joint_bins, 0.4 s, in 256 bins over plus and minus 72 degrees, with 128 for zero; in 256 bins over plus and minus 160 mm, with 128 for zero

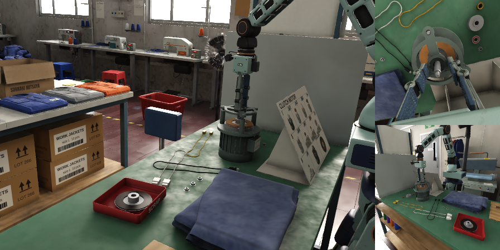R joints 0 29 -16 102 10 51 -21, 508 -109 220, 0 0 -100, 0 -100 0, 47. Torso joints 440. Base. Camera 64 1067 520, 48 -82 -31, -86 -51 5

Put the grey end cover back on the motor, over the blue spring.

128 130 128 129 129 126 128 70 128 128 128 128
